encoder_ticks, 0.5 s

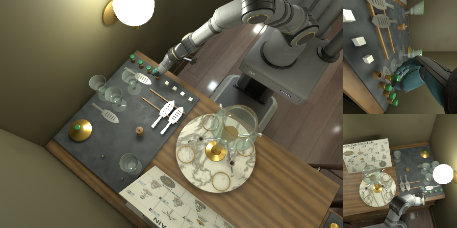R joints 34 45 -22 114 -36 -34 -14, 375 -389 86, 0 -57 -82, 100 0 0, 14, tips 13 23 104, 20 51 105, 6 49 105. Torso joints 586. Base. Camera 779 0 1044, -27 -21 -94, -60 80 0
2431,2564,1795,3341,1636,1664,1892,14,13,23,104,20,51,105,6,49,105,586,0,0,2048

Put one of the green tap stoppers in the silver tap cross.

2435,2549,1799,3345,1611,1667,1899,0,14,34,102,19,45,103,5,44,103,586,0,0,2048
